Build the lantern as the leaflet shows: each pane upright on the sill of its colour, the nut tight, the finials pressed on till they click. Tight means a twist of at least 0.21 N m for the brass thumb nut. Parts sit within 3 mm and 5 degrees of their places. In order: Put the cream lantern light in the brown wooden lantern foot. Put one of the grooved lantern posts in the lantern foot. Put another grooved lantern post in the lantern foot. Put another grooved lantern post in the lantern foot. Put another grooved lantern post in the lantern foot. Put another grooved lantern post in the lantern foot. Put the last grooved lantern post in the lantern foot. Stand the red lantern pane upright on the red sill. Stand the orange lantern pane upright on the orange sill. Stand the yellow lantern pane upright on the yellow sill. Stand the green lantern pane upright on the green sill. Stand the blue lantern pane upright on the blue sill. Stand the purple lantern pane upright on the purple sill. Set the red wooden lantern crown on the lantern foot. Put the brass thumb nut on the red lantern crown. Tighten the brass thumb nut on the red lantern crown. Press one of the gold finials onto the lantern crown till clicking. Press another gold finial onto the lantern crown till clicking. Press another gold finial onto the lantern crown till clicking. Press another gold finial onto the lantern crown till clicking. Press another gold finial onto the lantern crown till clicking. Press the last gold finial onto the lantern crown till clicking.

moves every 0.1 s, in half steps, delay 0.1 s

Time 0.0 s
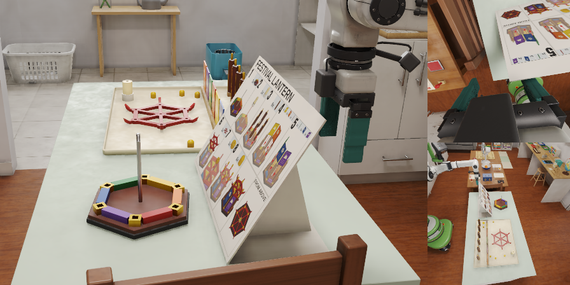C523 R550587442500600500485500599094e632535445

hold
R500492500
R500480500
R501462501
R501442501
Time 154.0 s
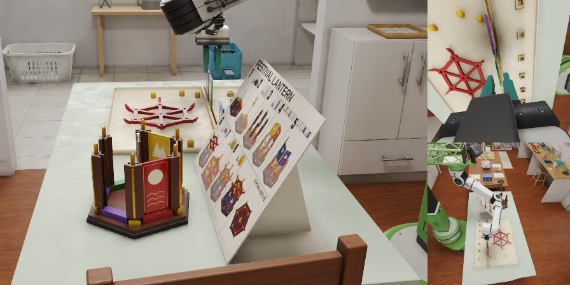C523 R500611635500600500599500512022e484553554

R499520501
R499532501
R499538499
R500536500
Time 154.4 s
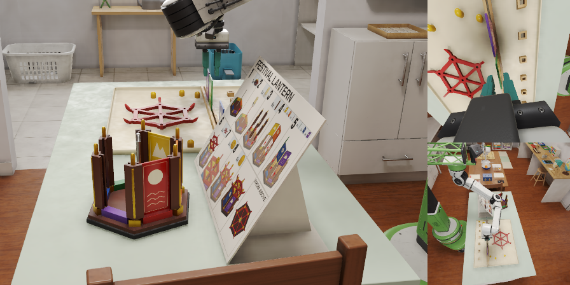C523 R499615635500600500599500512022e485555554

R500526500501500499500
R500512500
R500504500
hold
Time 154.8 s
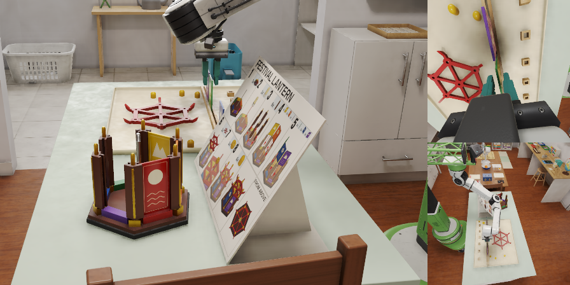C523 R499621635501600500599499512022e487558553

R500500500500500500478
hold
hold
hold
hold
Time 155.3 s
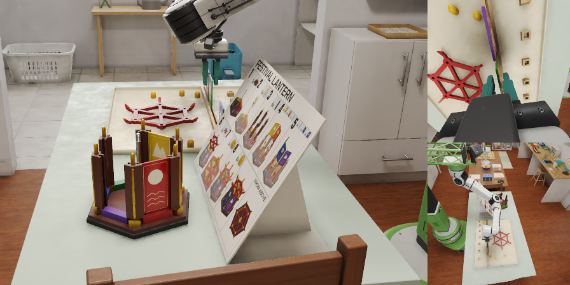C523 R499621635501600500599499512017e487558553

hold
hold
hold
R500482500
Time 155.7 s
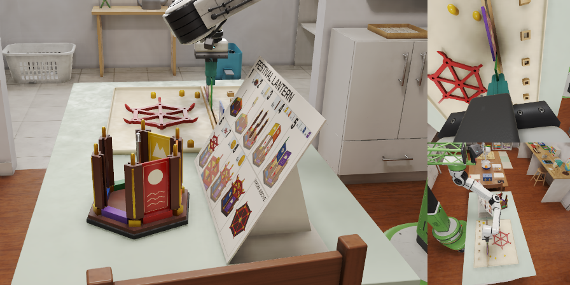C523 R499621635501600500599499512003e487558553

R500464497
R494452481500506500500e482474484
R486450458499514501500e477470464
R477454431500520500500e477474434
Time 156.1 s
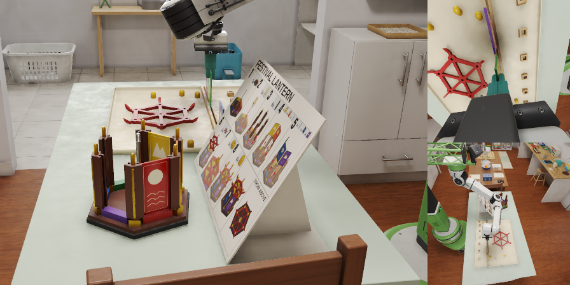C523 R498612631500600500600500507003e484553549

R472460411500524500500
R467466400500524500500
R466468398499524499500
R466470398497524500500
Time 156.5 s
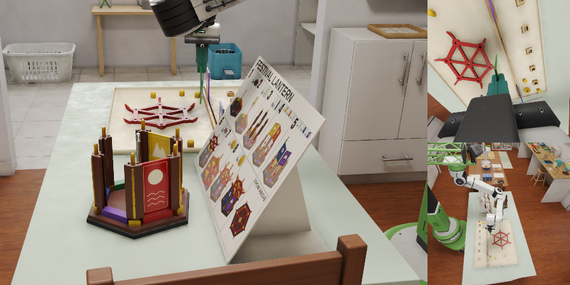C523 R491604611500600501599500489003e481549528

R467472397497524500500e504468398
R467472397500524500500e511464397
R466472398500524500500
R466472398499524499500
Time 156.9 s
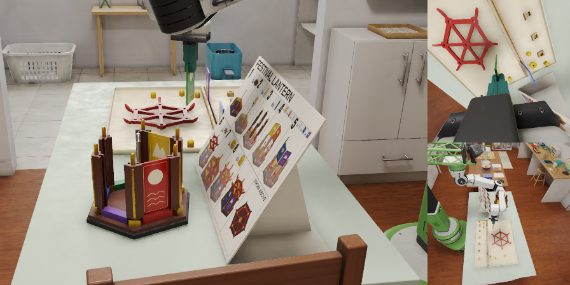C523 R484599591500600501596500474003e482544511

R466472398499524499500
R467472397500524500500
R467472397499524501500
R466472398499524501500e544458418
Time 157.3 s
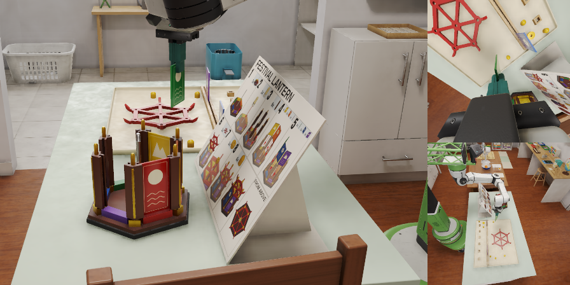C523 R477593569500600501590500457003e489537490

R466472398500524500500
R466472398500524500500
R466470398499524499500
R466470398499524499500
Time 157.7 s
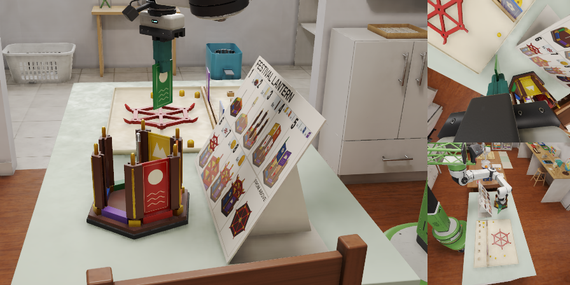C523 R470587547500600500581500441003e500530472

R466472398500524500500
R466474398499524501500e551470455
R466474398499524501500e548468461
R467476397500526500500e548486467
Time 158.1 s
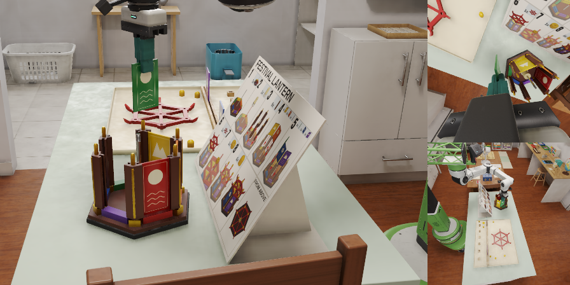C523 R462581525500600500569500428003e511523461

R466480398500526500500
R471496413500524500500
R477512431499522501500
R489528461
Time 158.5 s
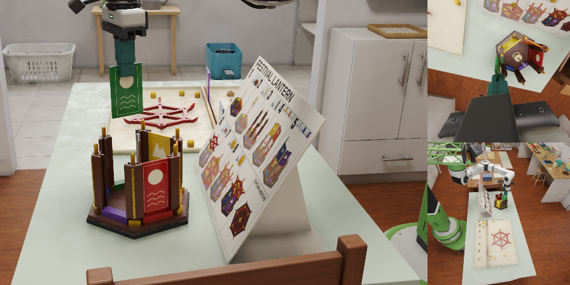C523 R455579505500600500555500416003e520521455

R496534487
R500524500
hold
hold
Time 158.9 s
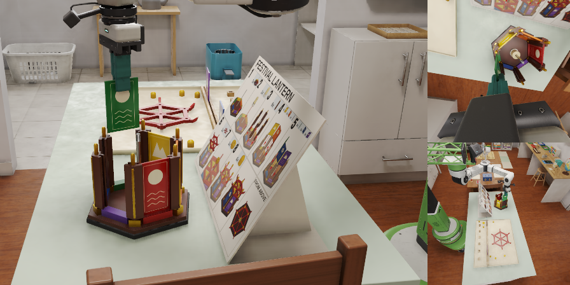C523 R454584502500600500552500415003e522524455

R500498500500502500500
hold
hold
R497500500501498499500
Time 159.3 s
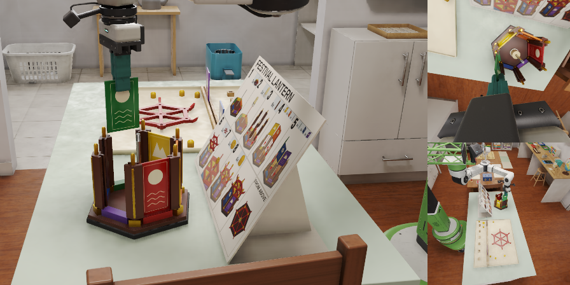C523 R454584502500600500551500414003e522524455

hold
R497506500500500497500
R499510501
R500508500
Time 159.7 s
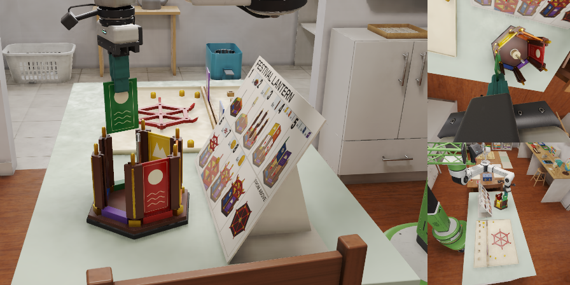C523 R454585502501600500552499414003e521524455

hold
hold
hold
R500514500
R500532500
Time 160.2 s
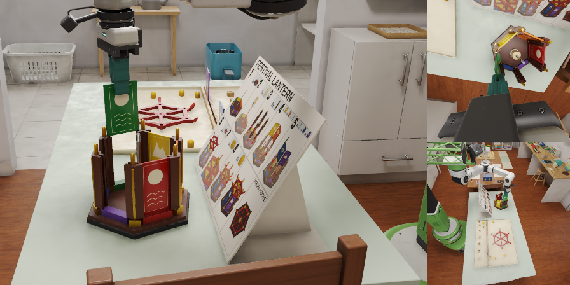C523 R454586502501600500552499414003e521526455

R500550500
R501562501e500526506
R501568501
R500566500
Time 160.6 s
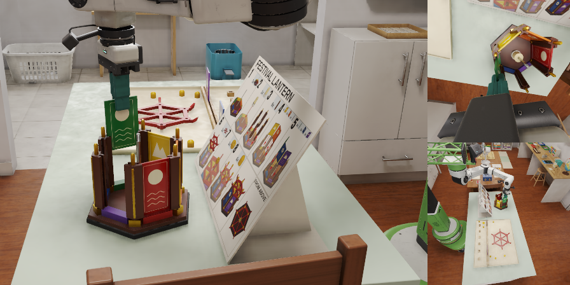C523 R454596502502600500552499414003e521530456

R500560500
R500550500
R501536501
R501522501
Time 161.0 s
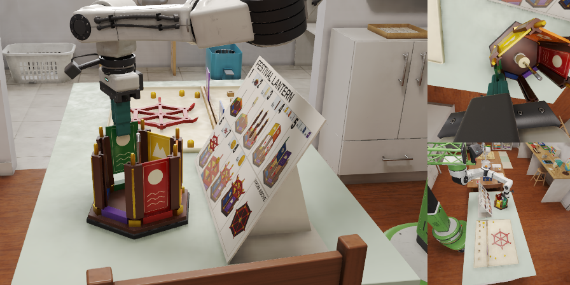C523 R454610502502600500552499414003e522538458

R500510500
hold
hold
hold
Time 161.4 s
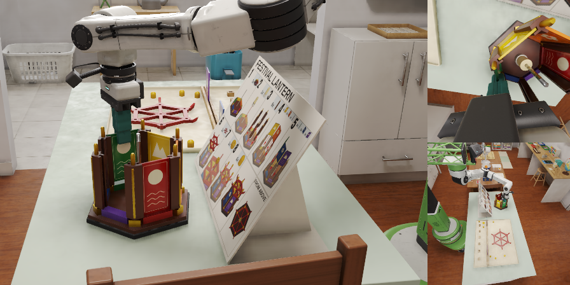C523 R454612502502600500552499414003e522539459

R500498500501500501519
hold
R500500500500500500500
hold
hold
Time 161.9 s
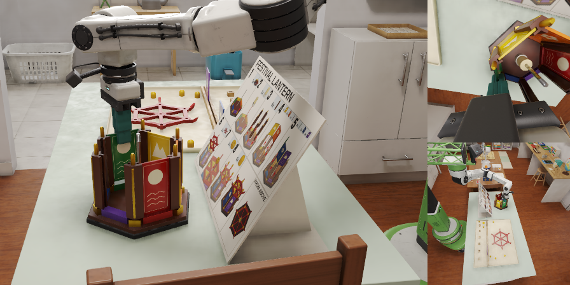C523 R454612502502600501552500414003e522539459

R500498500
hold
hold
hold
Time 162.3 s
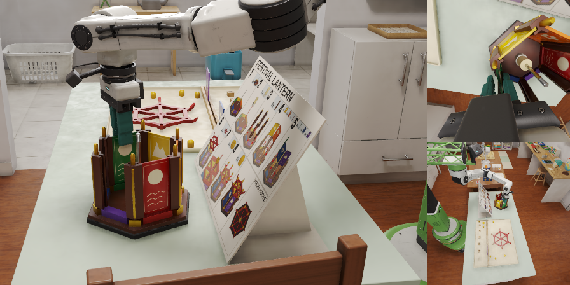C523 R454612502502600500552500414022e522539459

hold
R500484500
R501466501
R503448503500494500500
R507442510500486500500e499470490
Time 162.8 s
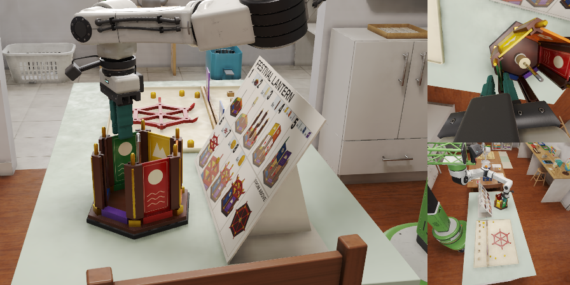C523 R454607502501600500552500415022e522537458

R519448526500476500500
R532460544500468500500
R546478558500464500500
R553492569499464499500
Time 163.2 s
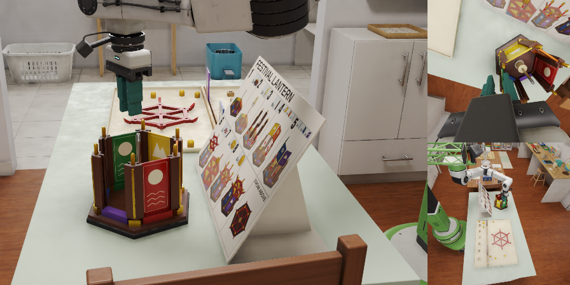C523 R459597509501600501568500426022e522533456

R558504577499464499500
R560510583500462500500
R562516585500464500500
R565520585500464500500e479534527
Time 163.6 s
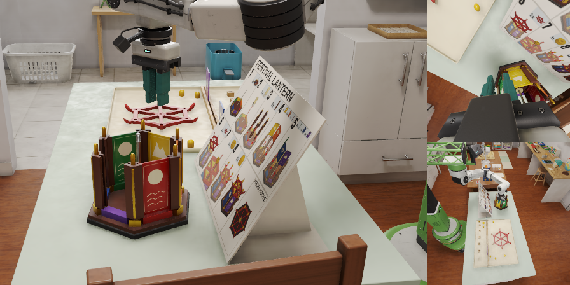C523 R471599525501600500585500447022e521538459

R565522585500464500500e478538532
R565520585500466500500e474546540
R563522586500466500500e474556549
R562522585500464500500
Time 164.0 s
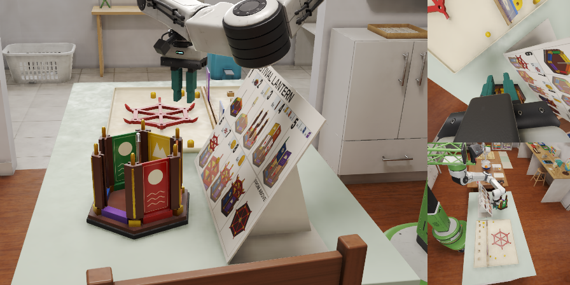C523 R487604546500600500597500474022e515550468

R562522585500464500500e464542558
R563522583500466500500e455530563
R559520579500468500500e451520565
R555518572500470500500e455518563
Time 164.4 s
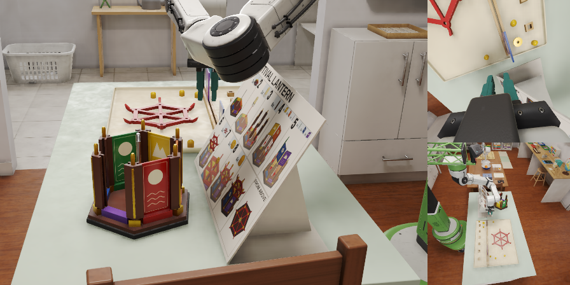C523 R500609563500600500600500499022e507558481

R543512555500476500500e470518553
R528508536500484500500e480510537
R512504519e487500518
R504502507501498499500e494498505
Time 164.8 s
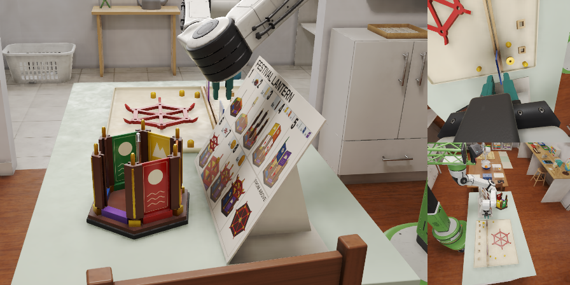C523 R507611572500600499599500511022e502560489

hold
hold
R500508500
R497520500
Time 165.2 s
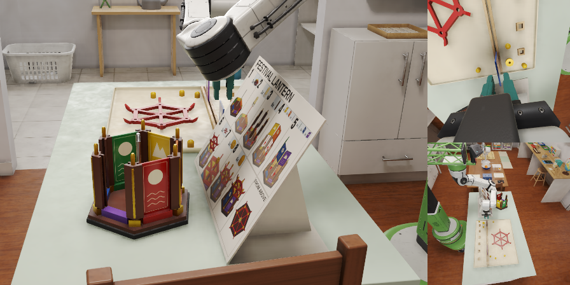C523 R507611572500600500599500512022e501560490

R497532500
R499538501
R499534501
R500524500
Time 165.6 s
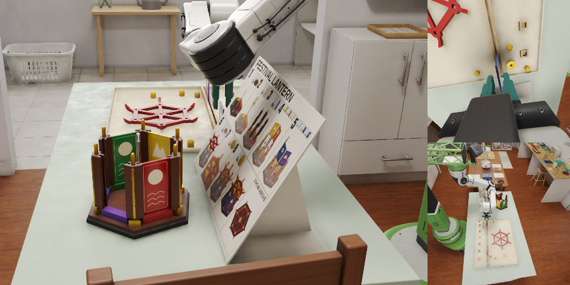C523 R506618572500600500599500512022e503562490

R501512501
R501504501
R500500500
R501500499499500501478
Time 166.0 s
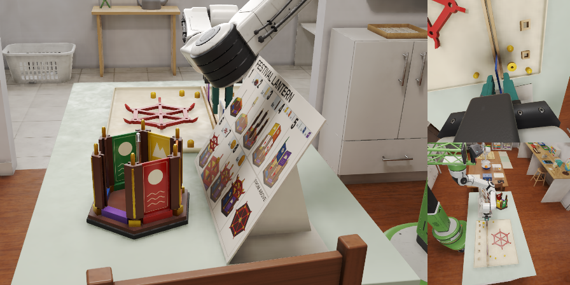C523 R506621573500600500599500512022e504563490

hold
R500498500500500500500
hold
hold
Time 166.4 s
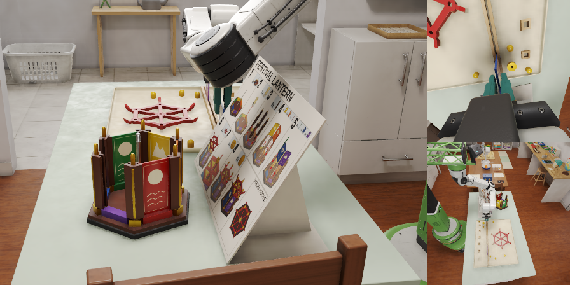C523 R506621572500600500599500512009e504563490

hold
R500500500
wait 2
R500484500
R499466499
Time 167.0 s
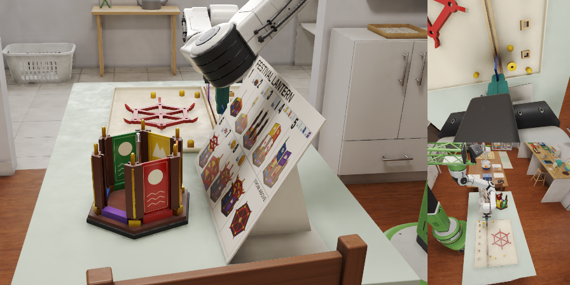C523 R506620572500600500599500512003e503562490

R486452491
R470448479
R448448461500502500500
R431452446500504500500
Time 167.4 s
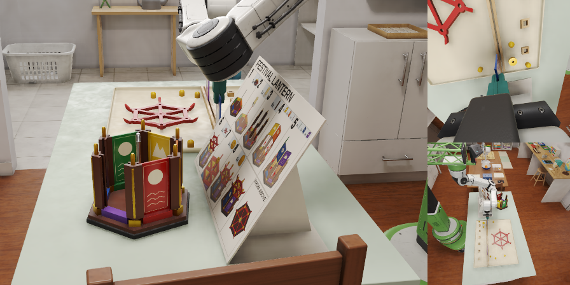C523 R502610569500600500599500511003e502556485

R422458439
R419460439500502500500
R418462437500502500500
R420462435500502500500
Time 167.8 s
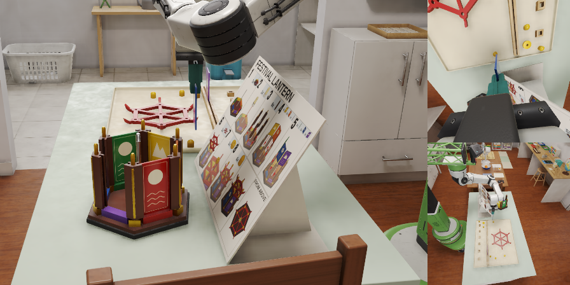C523 R487602558500600500600500510003e504548477

R426462432500502500500
R431462428499504501500e516454464
R434462422e518454464
R438460418500502500500
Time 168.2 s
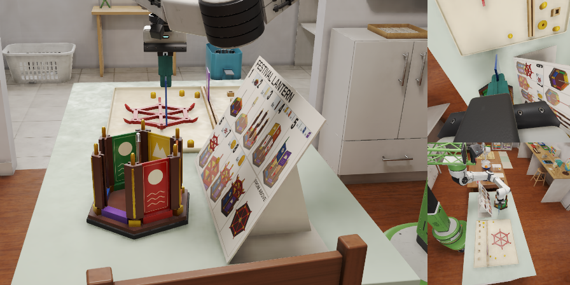C523 R471594543500600500600500507003e507539469

R445460414500502500500
R451462409
R458462408500502500500
R464462405500504500500
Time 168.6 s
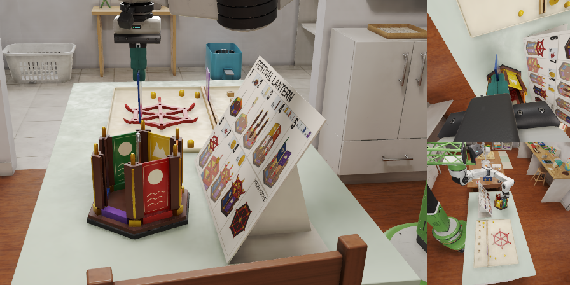C523 R457585522500600500600500506003e514530461

R467464402e528464474
R468466401499502501500
R470470400499502501500
R473480403500504500500
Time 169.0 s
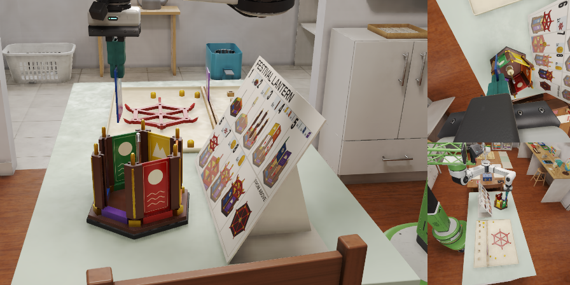C523 R450577502500600500600500503003e520523456

R476506418
R482530443499502501500
R491542470e507514499
R498538489e503510500
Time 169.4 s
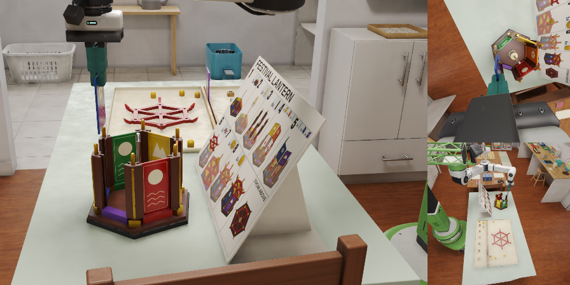C523 R446579487500600500600500502003e522524455

R500522500e503508500
hold
hold
hold
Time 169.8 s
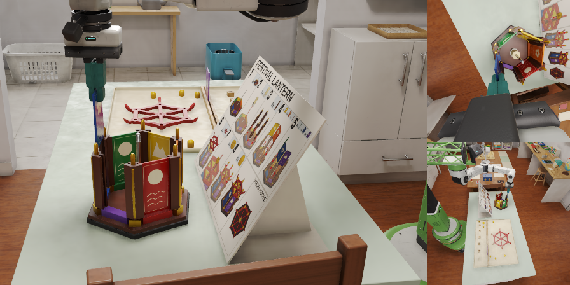C523 R446584486500600500600500501003e522526455

R500504500
R500510500
R500514500
R500512500
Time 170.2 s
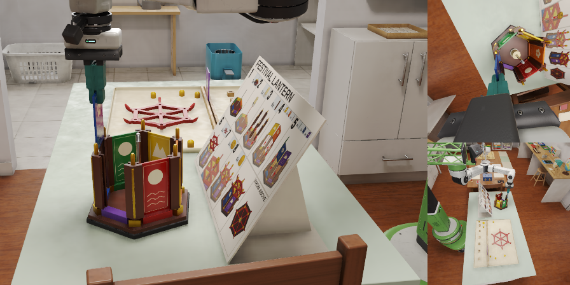C523 R446586485500600500600500501003e522527455

hold
R500502500
hold
hold
R501514501
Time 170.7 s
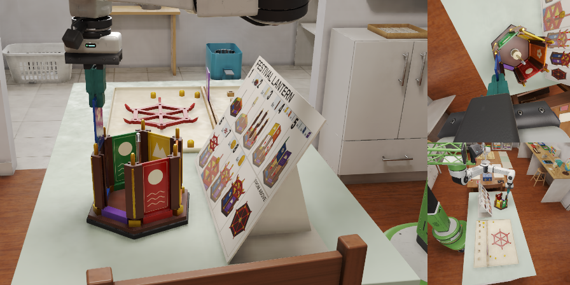C523 R445587485500600500600500501003e522528455

R501532501
R500550500
R500562500
R500568500
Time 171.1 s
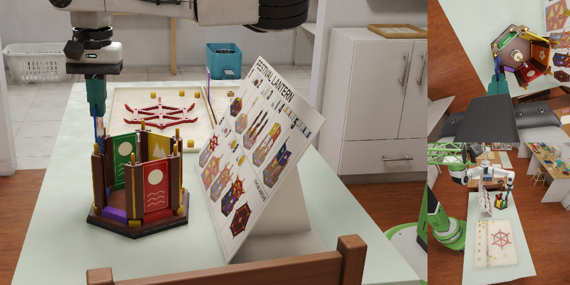C523 R445593485500600500600500502003e523531456

R500566500e502530509
R503560500e500524508
R500550500
R500536500
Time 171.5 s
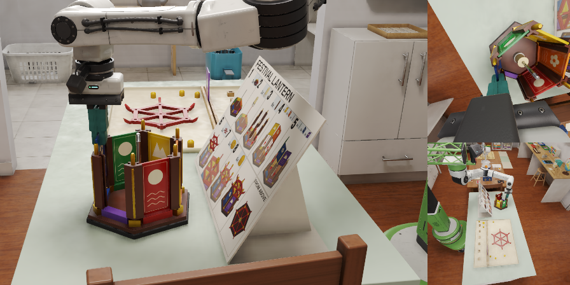C523 R446608485500600500600500501003e523538458

R500522500
R500510500
hold
hold
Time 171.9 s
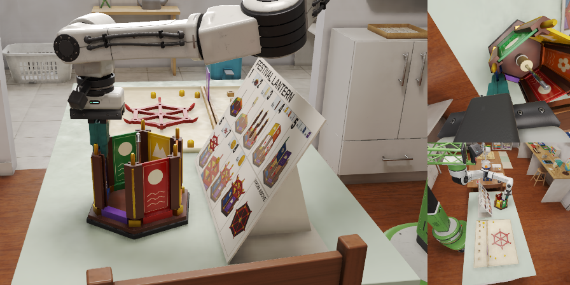C523 R445613485500600500600500501003e523541459

R500500500500500500519
hold
hold
hold
hold
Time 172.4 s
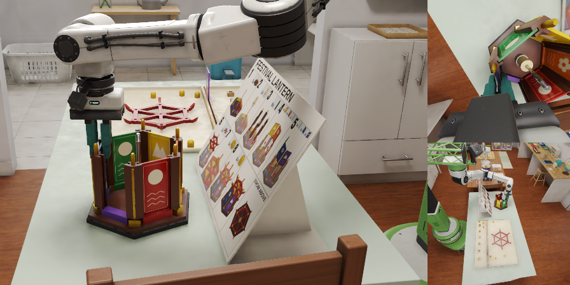C523 R445613485500600500600500501019e523541459

hold
hold
hold
R501482501
R501464501
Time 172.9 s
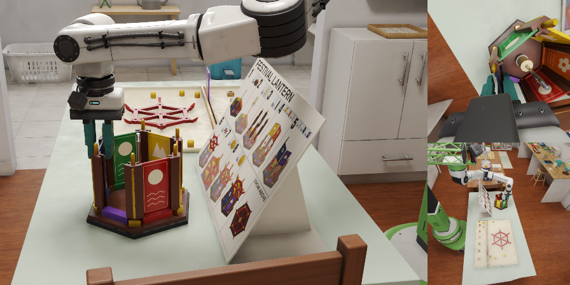C523 R446613485500600500600500501022e523541459

R501446504
R505436514
R515440546500498500500e496474493
R522452577e489480500
